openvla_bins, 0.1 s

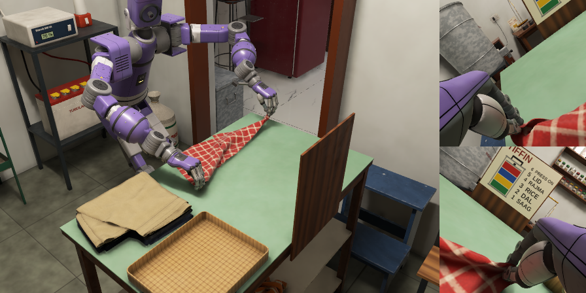R -69 133 1513, 41 87 27, 75 -16 -65, 0, tips 17 43 124, 21 53 126, 2 47 125, -12 47 121. L 218 -150 1877, 22 90 37, -72 -11 69, 0, tips 14 -44 124, 22 -51 126, 6 -50 127, -12 -47 122. Base. Camera 1766, -2 -84 -54

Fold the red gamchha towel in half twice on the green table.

129 128 128 128 128 127 0 128 128 128 128 128 128 128 128 128 128 128 128 128 128 128 128 128 128 0 128 128 128 128 128 128 128 128 128 128 128 128 128 128 128
